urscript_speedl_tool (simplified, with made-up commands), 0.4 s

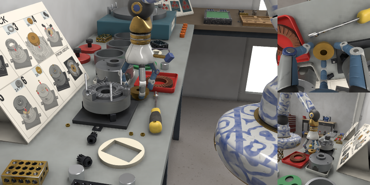R 5 395 867, -1 100 -1, -80 -1 -60, 63, tips 0 -39 147, 34 20 146, -35 20 146. Base. Camera 426, 0 42 91, 100 0 0

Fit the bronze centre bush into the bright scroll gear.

speedl(in_tool([0.000, 0.000, 0.000, 0.00, 0.00, 0.00]), a=5)
rq_move(202)
set_thumb([0.000, 0.040, -0.011])
set_index([-0.045, -0.027, -0.013])
set_middle([0.044, -0.026, -0.013])
set_base([0.000, 0.000, 0.000])
